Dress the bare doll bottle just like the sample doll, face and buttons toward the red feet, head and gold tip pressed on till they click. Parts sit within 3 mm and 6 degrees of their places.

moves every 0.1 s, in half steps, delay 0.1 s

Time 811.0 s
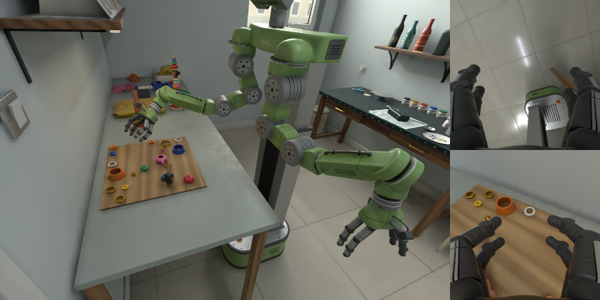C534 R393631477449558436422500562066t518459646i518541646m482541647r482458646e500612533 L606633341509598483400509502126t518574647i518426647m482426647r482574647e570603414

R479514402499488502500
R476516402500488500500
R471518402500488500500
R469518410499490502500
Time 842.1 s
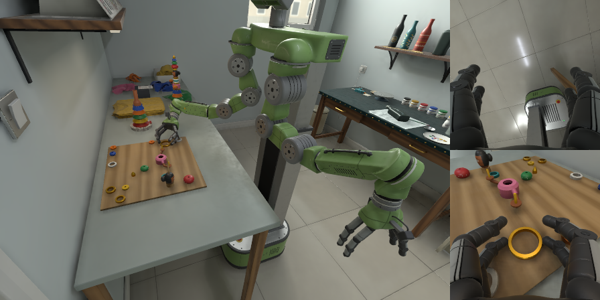C534 R422655507485545412401500516049t518468647i518533646m482535647r482464647e505619542 L606633341509598483400509502126t518574647i518426647m482426647r482574647e570601415

Rt500501499i500497499m500494499
Rt500503499i500496499m500492499r500509499
Rm500492499r500508499
R501498503t500502500
R501492503
R500486500
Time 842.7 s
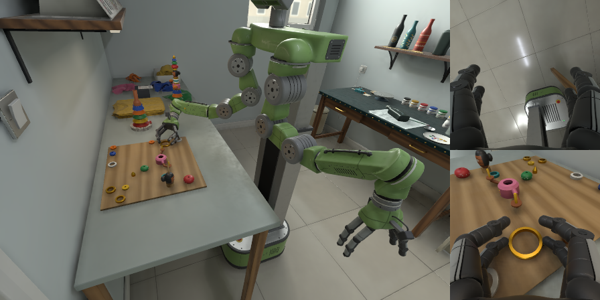C534 R422655507485545412401500516040t518472646i518528646m482535646r482465646e505619542 L606633341509598483400509502126t518574647i518426647m482426647r482574647e570601415

R500482500
R502476501
R501470503
R501476503
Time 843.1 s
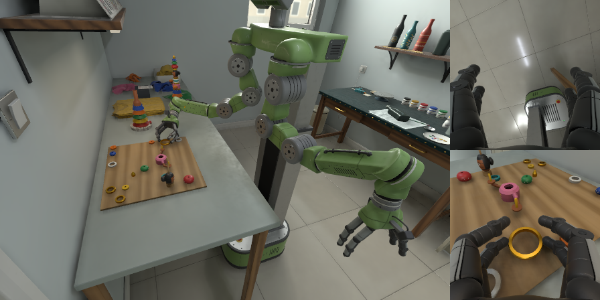C534 R422651507485545412401500516040t518472646i518527646m482535646r482465646e505618542 L606633341509598483400509502126t518574647i518426647m482426647r482574647e570601415

R499488502500500500500
hold
hold
hold
